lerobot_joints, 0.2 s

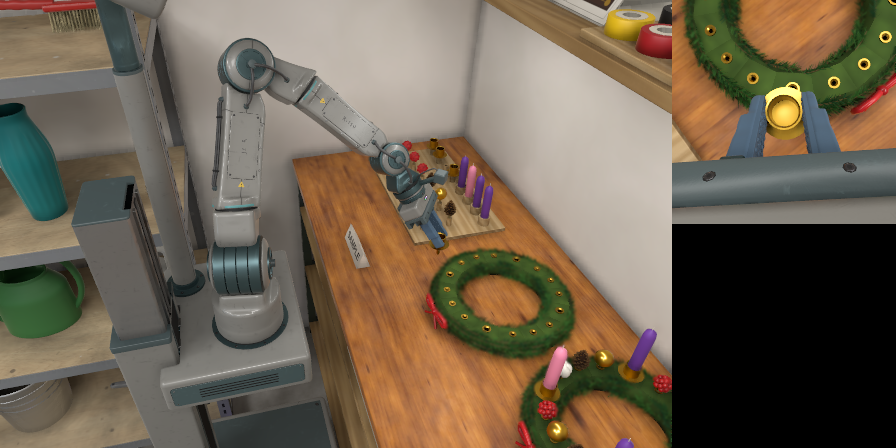R joints -80 29 -71 128 2 18 49, 511 56 137, 47 -32 -82, -56 -83 0, 28. Torso joints 504. Base. Camera 84 -814 909, 16 77 -61, 97 -22 -2
{"j1.pos": -79.7, "j2.pos": 28.8, "j3.pos": -71.1, "j4.pos": 128.4, "j5.pos": 1.9, "j6.pos": 17.9, "j7.pos": 49.3, "grip.pos": 25, "t1.pos": 503.9, "forward.pos": 0.0, "left.pos": 0.0, "turn_left.pos": 0.0}

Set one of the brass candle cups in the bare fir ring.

{"j1.pos": -69.5, "j2.pos": 29.8, "j3.pos": -63.7, "j4.pos": 127.4, "j5.pos": 3.1, "j6.pos": 13.8, "j7.pos": 46.4, "grip.pos": 23, "t1.pos": 503.8, "forward.pos": -0.1, "left.pos": 0.0, "turn_left.pos": 0.0}
